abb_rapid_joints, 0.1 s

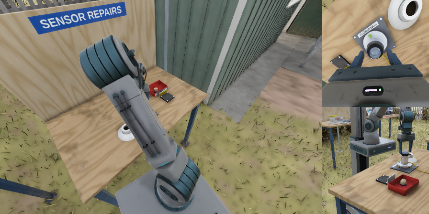R joints -23 32 -43 109 28 50 160, 530 -82 121, 0 0 -100, 24 97 0, 68. Torso joints 545. Base. Camera -9 109 695, 57 -35 -74, -53 -85 0
MoveAbsJ [-23.1,32.0,-42.8,108.6,28.1,50.0,159.9], vmax, fine, tool0;
g_MoveTo 68.2;
Set_torso [544.9];
Set_base [0.0,0.0,0.0];

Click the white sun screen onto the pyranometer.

MoveAbsJ [-24.9,28.1,-44.2,107.0,23.9,54.2,158.6], vmax, fine, tool0;
g_MoveTo 71.2;
